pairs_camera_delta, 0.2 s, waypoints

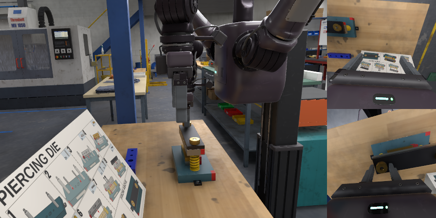R 90 50 965, 4 97 25, -7 26 -96, 43. L 33 -1 539, 4 97 26, 2 25 -97, 110. Base. Camera 431, -4 -97 -25

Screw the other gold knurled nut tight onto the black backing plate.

R: position x=+0 y=-1 z=+0 rotation rx=-0.5 ry=-13.4 rz=-3.5 grip=-37 | L: position x=+0 y=+0 z=+0 rotation rx=+0.0 ry=+0.0 rz=+0.1 | base forward=+0 left=+0 turn_left=+0.0
